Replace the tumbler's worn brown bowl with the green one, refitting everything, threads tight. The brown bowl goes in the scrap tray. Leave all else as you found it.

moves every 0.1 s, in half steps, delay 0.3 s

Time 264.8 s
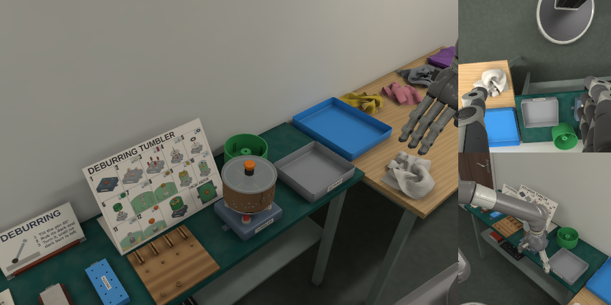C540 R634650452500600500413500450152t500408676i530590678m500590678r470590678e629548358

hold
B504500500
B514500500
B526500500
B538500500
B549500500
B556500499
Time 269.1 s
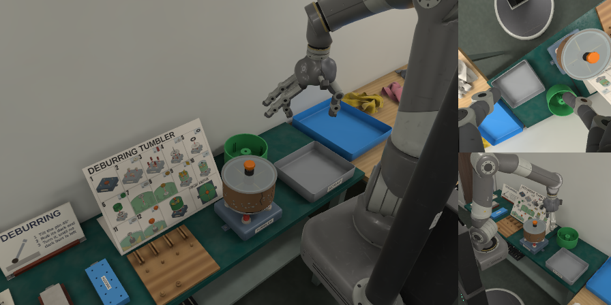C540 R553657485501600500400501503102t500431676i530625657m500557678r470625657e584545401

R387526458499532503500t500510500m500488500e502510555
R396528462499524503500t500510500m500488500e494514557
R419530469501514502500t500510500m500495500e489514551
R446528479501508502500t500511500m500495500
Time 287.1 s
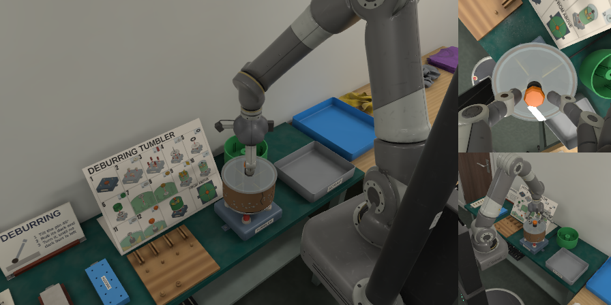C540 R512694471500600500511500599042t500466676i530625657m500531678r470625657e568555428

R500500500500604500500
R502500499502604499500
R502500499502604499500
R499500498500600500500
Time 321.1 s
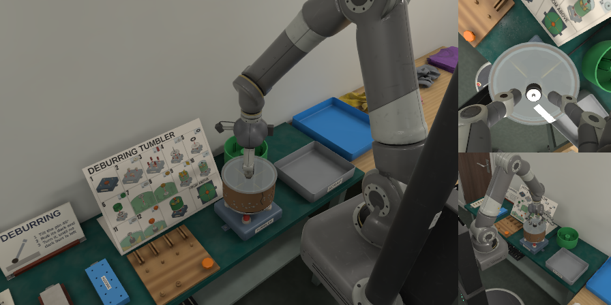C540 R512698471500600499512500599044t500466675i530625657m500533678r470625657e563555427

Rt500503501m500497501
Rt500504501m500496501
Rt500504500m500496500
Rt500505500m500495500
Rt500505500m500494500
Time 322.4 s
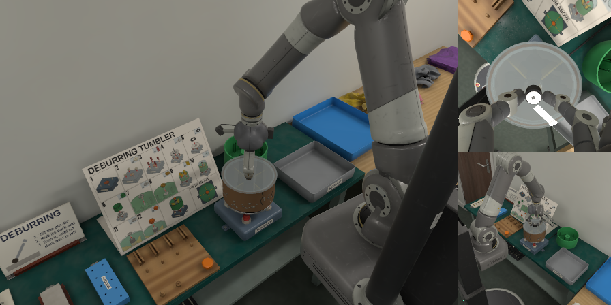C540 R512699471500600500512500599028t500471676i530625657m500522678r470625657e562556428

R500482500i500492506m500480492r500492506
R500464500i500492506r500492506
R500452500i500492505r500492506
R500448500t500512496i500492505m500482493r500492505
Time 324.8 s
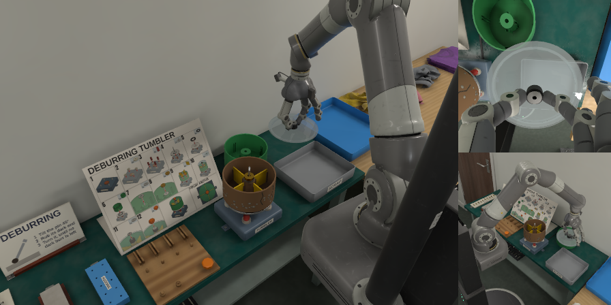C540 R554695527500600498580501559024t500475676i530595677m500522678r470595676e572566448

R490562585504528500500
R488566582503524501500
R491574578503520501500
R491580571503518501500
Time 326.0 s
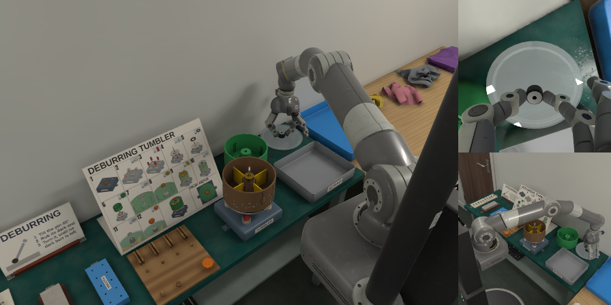C540 R551737568499600499599501517024t500475676i530595677m500522678r470595676e565623481

hold
R500502500
R499520498
R497538499e506528506
R497538499
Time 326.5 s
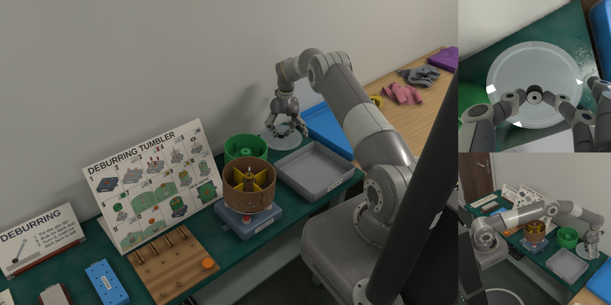C540 R551737568500600499599500517024t500475676i530595677m500522678r470595676e564623481

R500528500
R500512500
hold
R500498500
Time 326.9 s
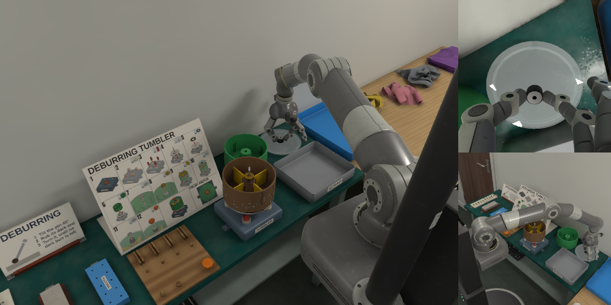C540 R550744567500600499599500517024t500475676i530595677m500522678r470595676e565628482

hold
R500500500t500510496m500484494
Rt500503499m500495498
Rt500499500m500501500
Rt500498500m500502500
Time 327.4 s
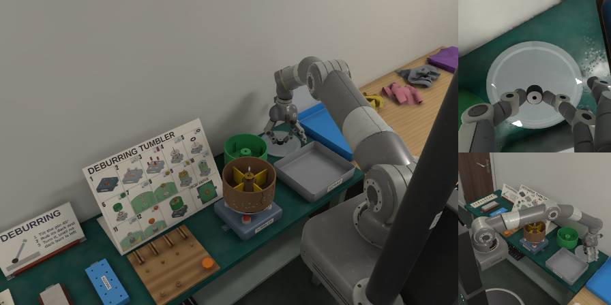C540 R550746567500600499599500517024t500475676i530595677m500522678r470595676e565629482

R502498499500498500500t500497500m500503500
Rt500496500m500504500
R500494500t500492500i500515492m500508500r500514492
R500474500t500494500i500520488m500506500r500517491
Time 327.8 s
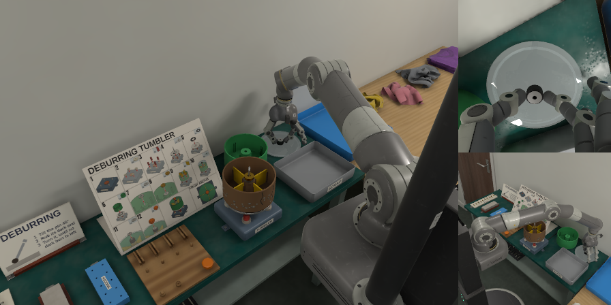C540 R550746567500600499599500517028t500473676i530595677m500525678r470595676e565630482

R498450497i500521487r500517490
R494436482i500516489r500515490
R486434464500502500500i500511491r500513490
R476436440500506500500r500510492
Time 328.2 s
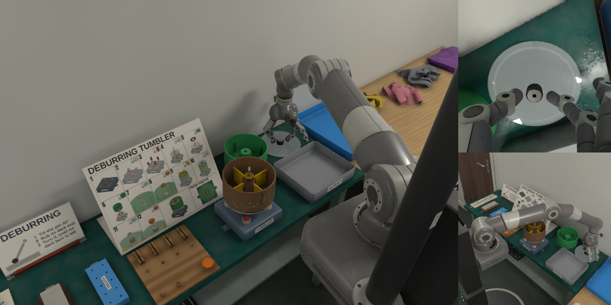C540 R551743568500600499598500518041t500467676i530606671m500531678r470605671e565627482

R467440417499508498500i500504497
R463442406499512498500
R462446404498514501500
R462448404497518499500r500501499
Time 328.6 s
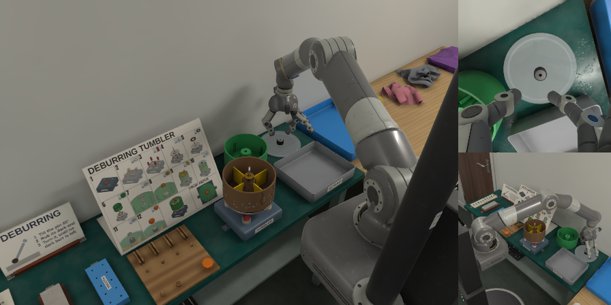C540 R547729560500600500599500516043t500466676i530622659m500532678r470622659e563608477

R462450404497524499500
R460452402497528499500e482430434
R460452402497530499500
R462452404499532498500
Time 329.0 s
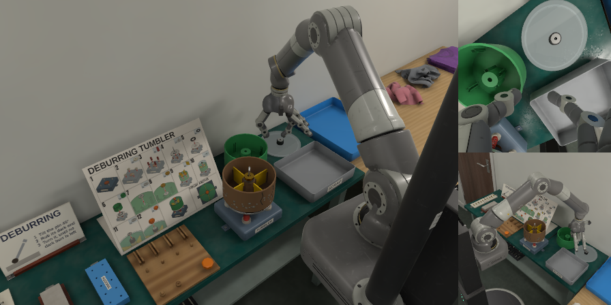C540 R539717539500600500600500505043t500466676i530624657m500532678r470624657e557586463

R460454402499534498500
R458456402497532499500
R459456401497528499500
R460458402497524499500
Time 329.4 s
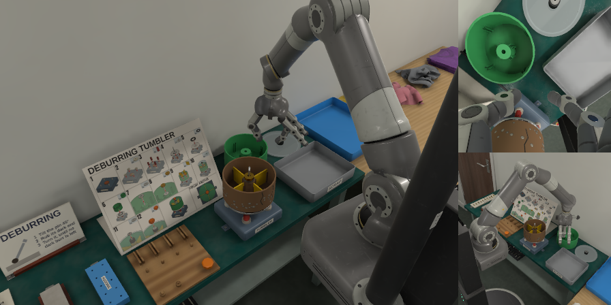C540 R531706517500600501598500481043t500466676i530624657m500532678r470624657e553570446

R459460401497520499500
R459462401499516498500
R460468402499512498500
R469482421497508499500
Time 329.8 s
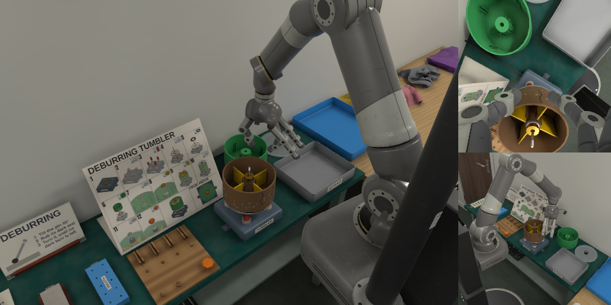C540 R522696495500600501592501460043t500466676i530624657m500532678r470624657e551559428

R477494446
R486500473
R496502493500500500500
R500500500
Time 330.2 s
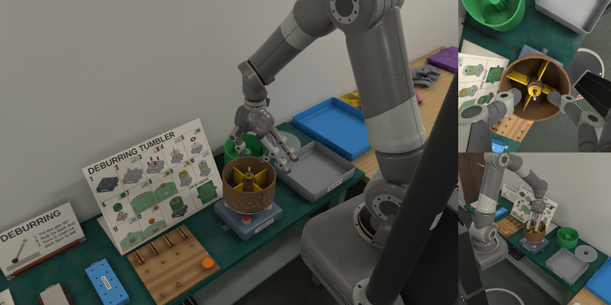C540 R514689474500600501587500451043t500466676i530624657m500532678r470624657e554553414

hold
hold
hold
R500524500500498500500t500503499m500496499r500500501
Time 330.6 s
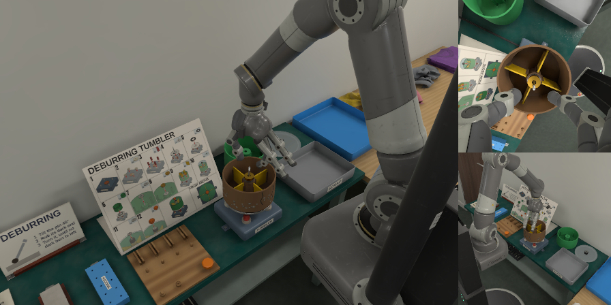C540 R512689470500600500587500451043t500466676i530624657m500532678r470624657e554552412

R500548500500496500500t500506499i500496503m500492498r500495504
R500560500t500502499i500499500m500497499r500499501
R500558500t500499500i500501499m500502500r500501499
R502546499t500498500r500505496e482518529
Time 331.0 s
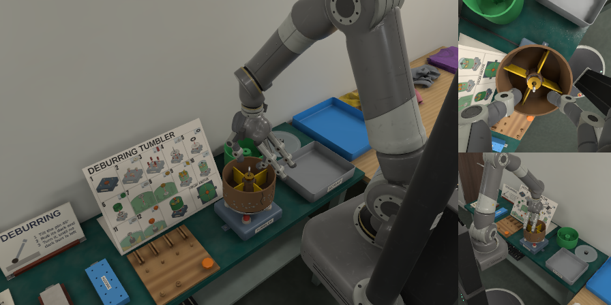C540 R512693470500600500587500452041t500467676i530624657m500530678r470625656e553553413

R502532499r500505496
R501518502m500501501
Rr500501499
hold
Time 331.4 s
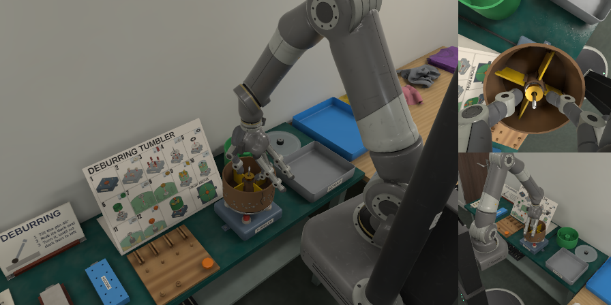C540 R512705470501600500588500452039t500468675i530624657m500530677r470623659e547557419

Rr500502498
Rt500503501m500496500r500501498
Rt500510501m500495500
Rm500495500
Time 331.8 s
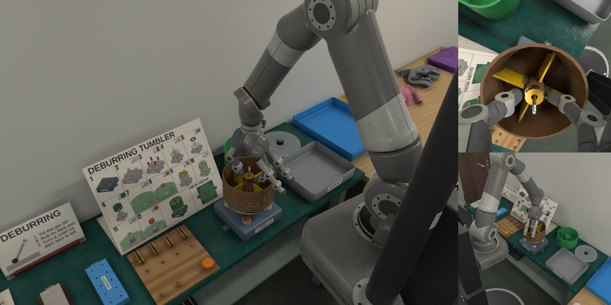C540 R512706471500600500588500452040t500467675i530624657m500531678r470623658e546558421

Rt500505500m500495500
Rt500501500m500495500
Rt500504499m500496499r500505496
Rt500510497i500495505m500489496r500502498
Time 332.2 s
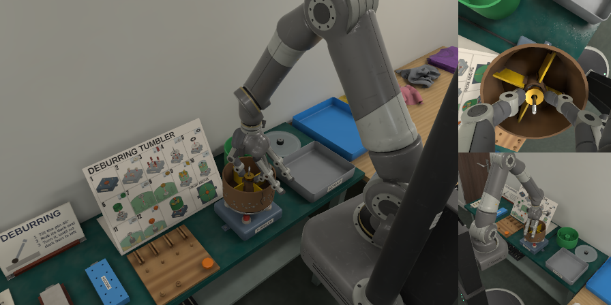C540 R512706471500600500588500452029t500474677i530624657m500526678r470620661e546558421

Rt500515494i500493506m500482492r500498502
Ri500493506m500482493r500493505
R502498499500496500500t500515495i500492506r500493505
R502498499500490500500t500516495i500492506m500481493r500493505
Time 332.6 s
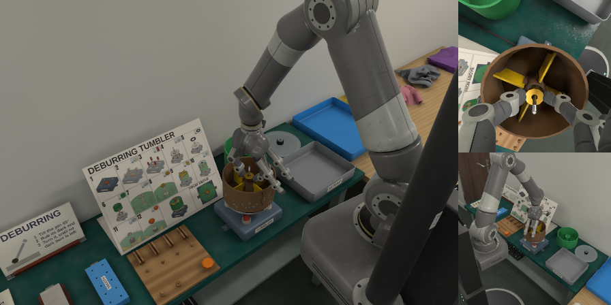C540 R512706471500600500588500452025t500475676i530622659m500523678r470620662e546558421

R502498499500486500500t500516494i500492506m500479492r500492505
R502498499500478500500i500492505r500492505
R502498499500464500500i500492505m500480493r500493504
R502498499498448501500t500516495i500494504r500493504
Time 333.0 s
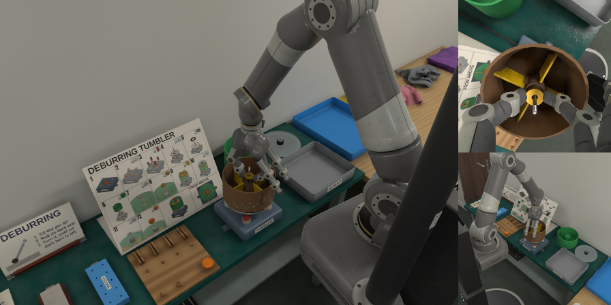C540 R512706471500600500590500457024t500476676i530613667m500523677r470611668e546558421

R502498499498426501500i500494504r500494503
R503498501500406500500
R503498501500396500500t500515495i500499500m500481493r500496502
R501498502500396500500t500514495m500482494r500496502
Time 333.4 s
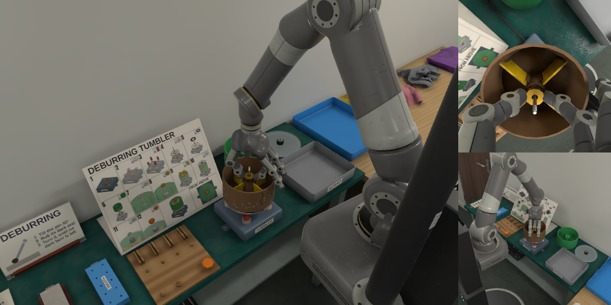C540 R512706471500600500599500488024t500476676i530605672m500523677r470602673e548558423

R501498502500396500500t500513495i500501499m500483494
R501498502500396500500i500497501m500484495
R501498502500396500500t500512496m500485495r500498500e529502522
R501498502500398500500i500496502
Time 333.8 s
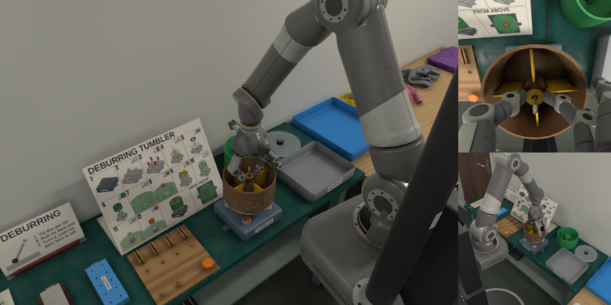C540 R512706471500600500579500562024t500476676i530602673m500523678r470597676e552558427

R501498502498398501500i500496502r500499500
R500498500498396501500m500486495
R500498500500396500500t500511496
R500498500500398500500i500498500
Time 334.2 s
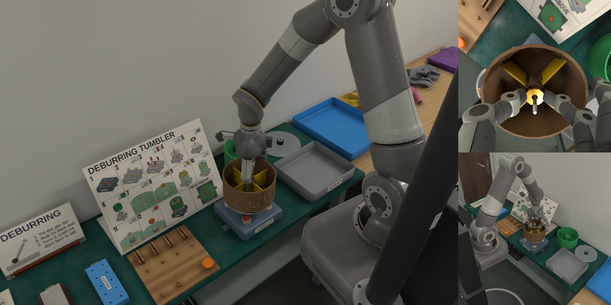C540 R512706471501600500511500599024t500476676i530598675m500523678r470594676e558559431

R498500501498398501500
R498500501498398501500
R500498500500398500500
R499498498500398500500e529508525
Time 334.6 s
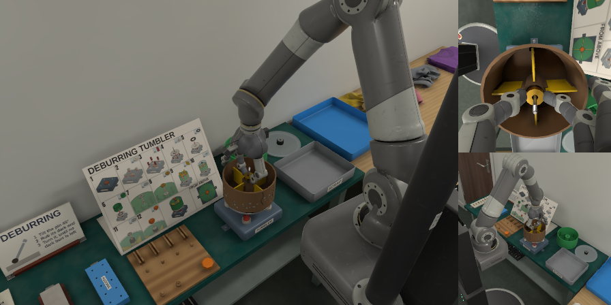C540 R512706471500600500436500577024t500476676i530594676m500523678r470594676e563559435

R499500498500398500500t500512496m500485495
R500500500500398500500
R499498498500398500500
R499498498500398500500
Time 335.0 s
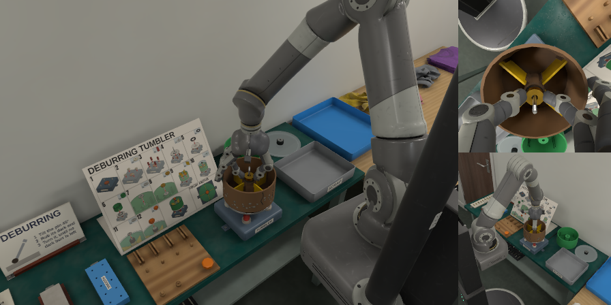C540 R512706471500600500400500508024t500476676i530594676m500523678r470594676e568561440

R499500498500398500500
R501500497499398498500
R501498497499398498500
R501500497500406500500
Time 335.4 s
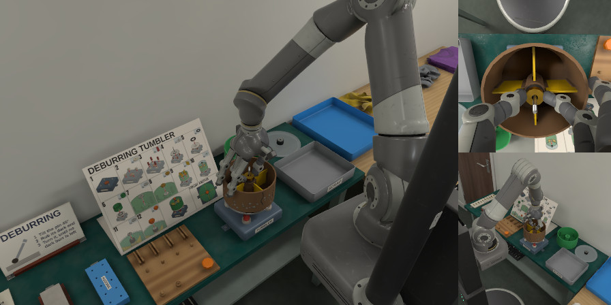C540 R512706471500600500425500434024t500476676i530594676m500523678r470594676e574563445

R501500497500442500500e519512517
hold
hold
hold
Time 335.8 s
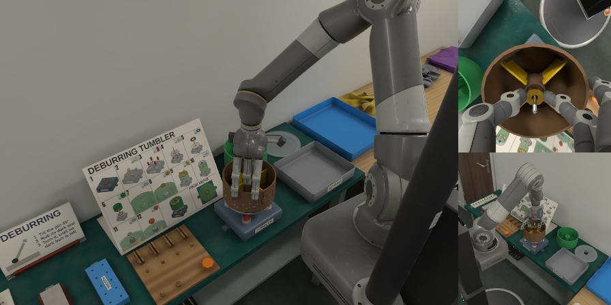C540 R512706471500600500487500401024t500475676i530594676m500523678r470594676e579566449

Rt500506498m500492498
R501500497500504500500t500501500m500500501
R501500497500510500500t500499500m500501500
R501500497500520500500t500498500m500503500
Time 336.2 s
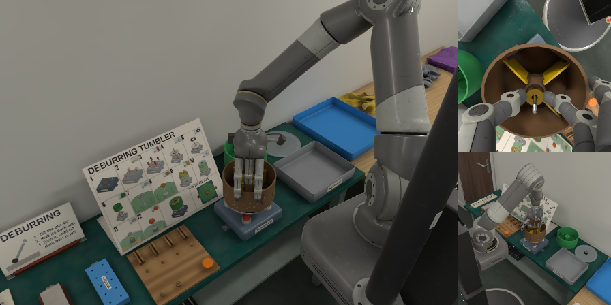C540 R512706471500600500491500400024t500475676i530594676m500523678r470594676e580567451

R499502498500554500500t500497499m500504499
R500502500500588500500t500493499i500509496m500506500r500509496
R500500500500600500500i500516492r500519490
R498500501500604500500i500517491r500520488
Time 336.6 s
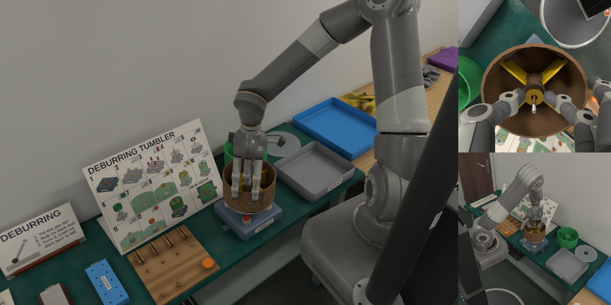C540 R512706470500600500477500403029t500472677i530594676m500525678r470594676e579567450

R499498503500606500500t500499500i500516489r500516489
R501498502500606500500i500515489r500513490
R500500500500608500500i500511491r500509493
R500500500500608500500i500507494r500506495
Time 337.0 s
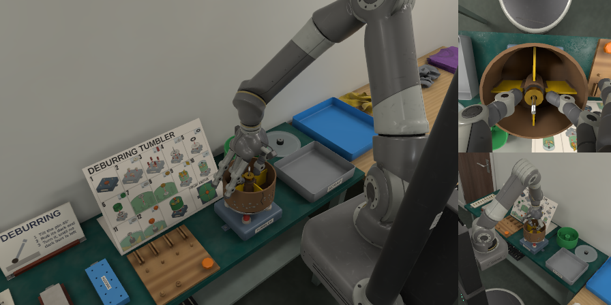C540 R512706470500600500415500447040t500467676i530610668m500530678r470613666e574564445

R500500500500608500500
R500500500500608500500
R500500500500606500500e482494481
R500500500500606500500i500501500
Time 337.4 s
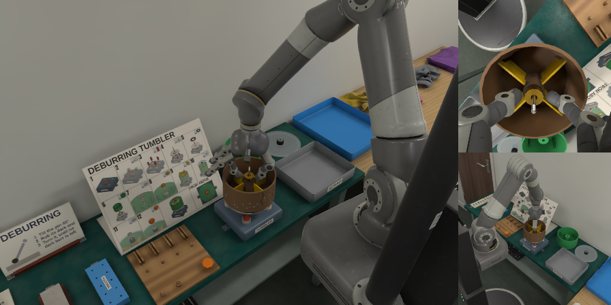C540 R512706471500600500404500529040t500467676i530623658m500530678r470624658e568561440

R503500501500608500500
R501498502500608500500
R500500500500608500500
R502500499502608499500
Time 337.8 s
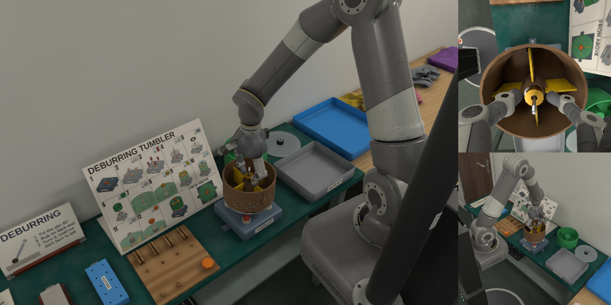C540 R512706471500600500457500590040t500467676i530625656m500530678r470624657e563560435

R502500499502608499500
R499500498500606500500
R500500500500606500500e482498485
R500500500500608500500
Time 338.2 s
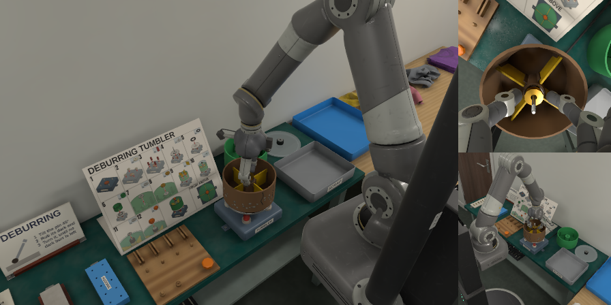C540 R512706471500600500540500592040t500467676i530625657m500530678r470625657e557559430

R502500499500608500500
R499498498500604500500
R500498500500570500500
R500500500502526499500
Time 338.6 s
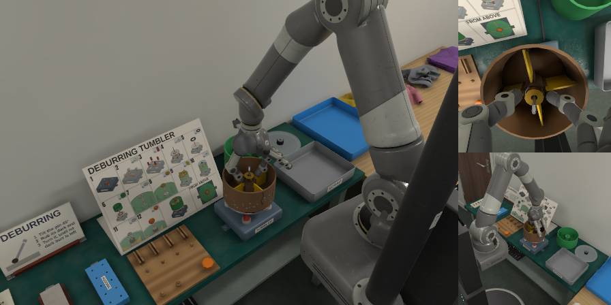C540 R512706471500600500595500531040t500467676i530625657m500530678r470625657e552558426

hold
R500500500500498500500
hold
Rt500502500m500498500
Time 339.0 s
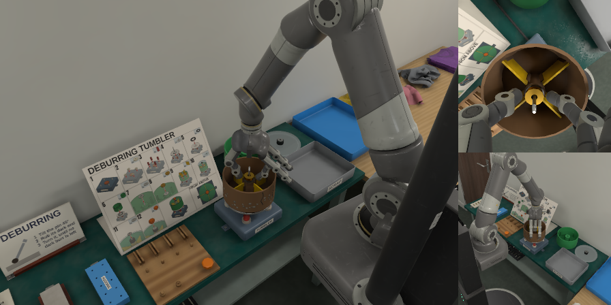C540 R512706471500600500599500489040t500467676i530625657m500530678r470625657e549558423

Rt500505500m500495500
hold
Rt500505500m500495500
Rt500505500m500495500
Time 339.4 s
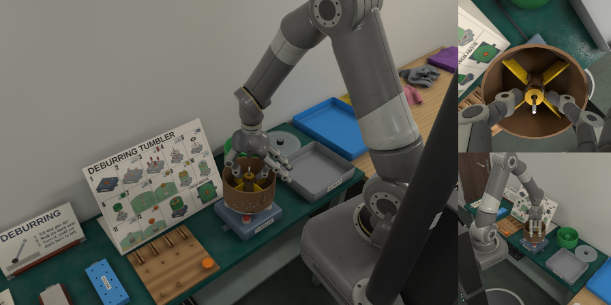C540 R512706471500600500599500490038t500468676i530625657m500529678r470625657e549558423

Rt500505500
Rt500502499m500496498
Rt500511496i500497503m500482493r500495504
R500500500500498500500t500518493i500493506m500471487r500493506
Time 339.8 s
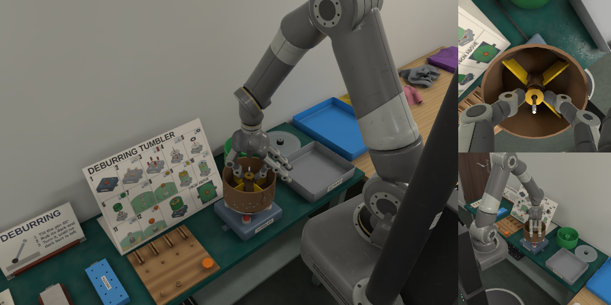C540 R512706471500600500599500490027t500473676i530625657m500524678r470625657e549558423

R500500500500464500500t500519493i500492506m500470487r500493506
R500498500500422500500t500519492i500492506r500492506
R500498500500404500500t500519493i500492506r500492506
R500498500500400500500t500518493i500492505m500472488r500492506
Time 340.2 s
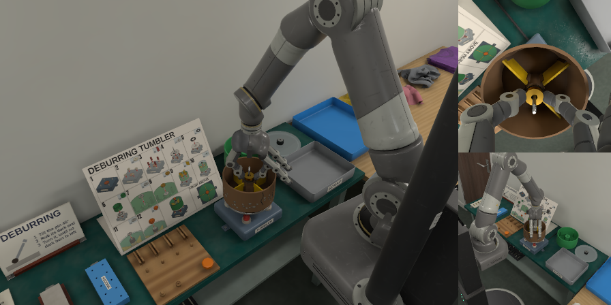C540 R512706471500600500600500495023t500475675i530620661m500522677r470620661e549558423

R500498500500398500500i500492505r500492505e528500523
R500498500500400500500i500492505r500492505
R500498500498400501500i500492505m500473489r500492505
R500498500498400501500i500492505r500492504
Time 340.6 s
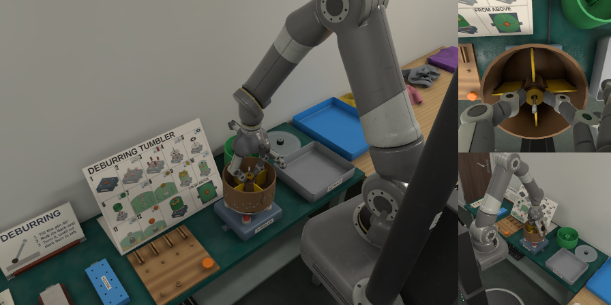C540 R512706471500600500577500563023t500475675i530610668m500522677r470611668e553558426

R500498500500400500500t500517494i500493504
R500498500500398500500
R500498500500400500500i500497501r500496502
R500500500498400501500m500474489r500496502
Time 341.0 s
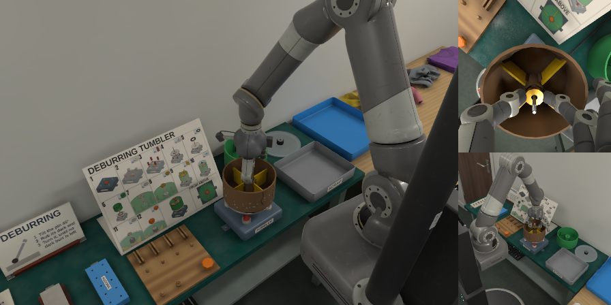C540 R512706471500600500510500600023t500475675i530601674m500522677r470600674e558559431

R500498500498398501500i500498500
R500498500500400500500i500498501e526508524
R499500498500400500500
R499500498500400500500
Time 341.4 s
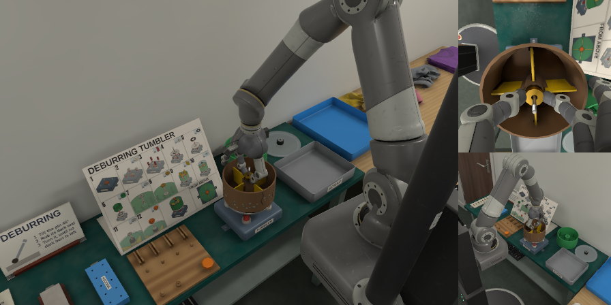C540 R512706471500600500436500577023t500475675i530597676m500522677r470596676e563559435

R500498500500400500500
R499498498500400500500
R501500497499400498500
R502500499499398498500
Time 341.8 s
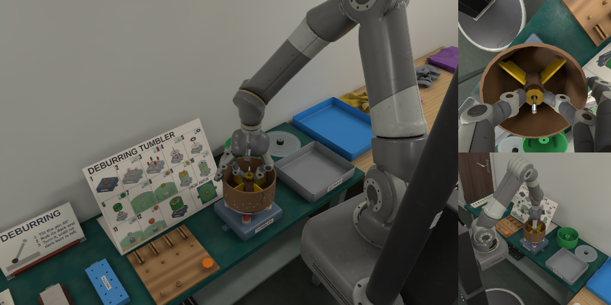C540 R512706471500600500400500509023t500475675i530595676m500522677r470595676e568561440

R502500499500400500500
R502498499500400500500e530516524
R502498499500400500500
R502500499500398500500t500516494m500475490
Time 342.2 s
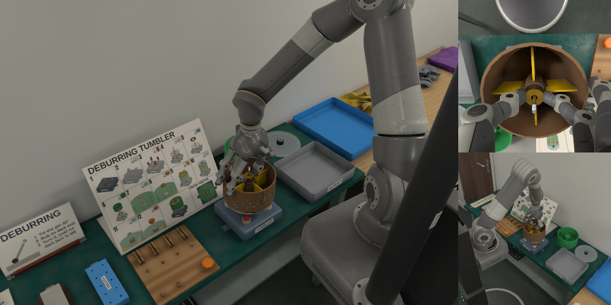C540 R512706471500600500423500436023t500475675i530595676m500522677r470595676e573563445

R502500499500398500500
R502498499500402500500
R502500499500436500500
R502500499500476500500
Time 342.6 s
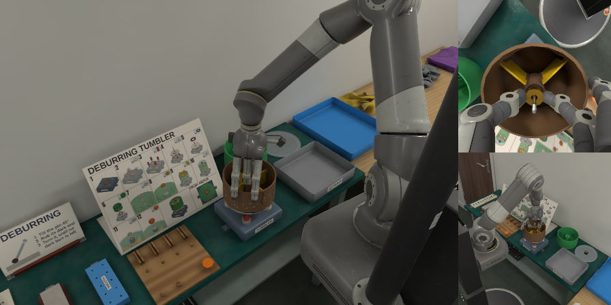C540 R512706471500600500491500400023t500475675i530595676m500522677r470595676e579567450

hold
hold
R502500499500504500500t500514495m500479492
R502500499500506500500t500506498m500491497
